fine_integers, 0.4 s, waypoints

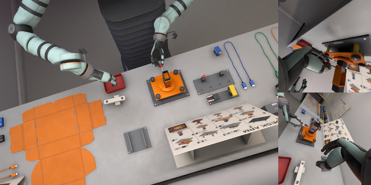R 426 -207 241, -1 0 -100, 54 84 0, 32, tips 13 17 105, 21 61 105, 5 62 105. L 349 43 103, 100 0 1, -1 78 62, 6, tips 13 -30 105, 20 -49 105, 5 -48 105. Base. Camera 854 -46 1124, -36 -5 -93, 26 95 -15
42612,-20740,24150,-8740,-30127,33,3165,1317,1723,10479,2057,6134,10535,515,6161,10526,34874,4292,10316,5195,15020,5262,625,1290,-2968,10457,2029,-4918,10490,480,-4787,10543,0,0,0

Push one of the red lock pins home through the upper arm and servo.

42617,-20730,24160,-8739,-30126,43,3160,1312,1693,10480,2055,6058,10530,511,6154,10530,35291,4401,10238,5221,15054,5261,0,1290,-3568,10258,1929,-4718,10390,549,-4440,10423,1,3,-1
